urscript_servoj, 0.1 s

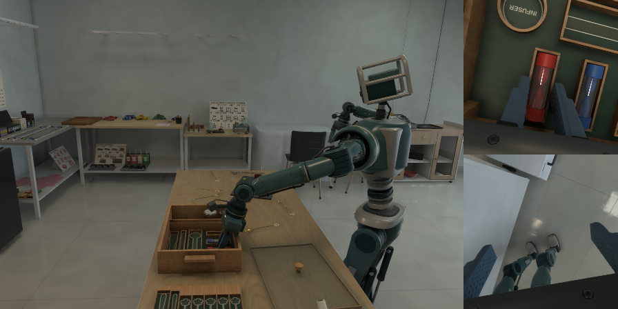R joints 100 89 -82 120 -82 92 -136, 372 -376 1163, 21 11 -97, -19 -97 -15, 110. L joints 70 107 -94 73 -81 49 11, 246 767 1004, 24 25 -94, 71 -70 0, 26. Torso joints 501. Base. Camera -416 1499 1577, 63 -74 -25, -76 -65 2
servoj([1.7468, 1.5512, -1.4327, 2.0994, -1.4257, 1.6003, -2.3712]) # right
rq_move(0) # right
servoj([1.2201, 1.8733, -1.6442, 1.2769, -1.4100, 0.8632, 0.1862]) # left
rq_move(195) # left
set_torso([0.501])
set_base([0.000, 0.000, 0.0000])

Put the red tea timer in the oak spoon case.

servoj([1.7462, 1.5518, -1.4332, 2.0998, -1.4262, 1.5992, -2.3715]) # right
servoj([1.2409, 1.8737, -1.6558, 1.2773, -1.4194, 0.8680, 0.1888]) # left
rq_move(181) # left
